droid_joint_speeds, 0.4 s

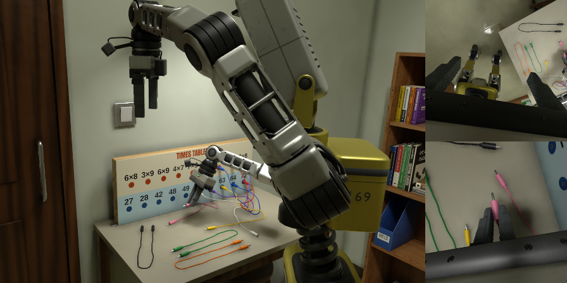R joints -14 43 34 92 67 -86 -57, 354 -504 84, 39 26 -88, 57 -82 1, 10. L joints 144 -4 -116 59 -30 99 -126, 401 -43 523, 0 0 -100, 0 -100 0, 110. Torso joints 463. Base. Camera 176 805 668, 8 -97 -25, -100 -9 3

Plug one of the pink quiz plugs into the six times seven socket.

[-0.27, -0.23, 0.50, 0.46, -0.39, 0.00, 1.07, 1.00, 0.00, 0.00, 0.00, 0.00, 0.00, 0.00, 0.00, 0.00, 0.000, 0.000, 0.000, 0.000]
